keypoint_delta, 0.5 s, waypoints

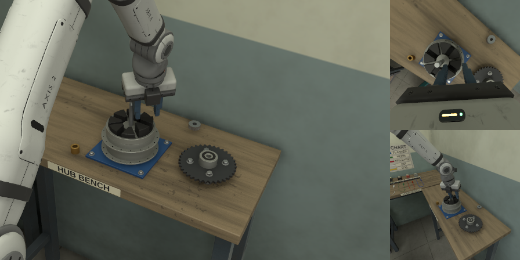R -45 634 931, -2 95 30, 95 -8 31, 35. Camera 1581, 6 59 81, 99 -11 0

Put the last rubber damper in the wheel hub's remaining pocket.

R496507527518508409493515451
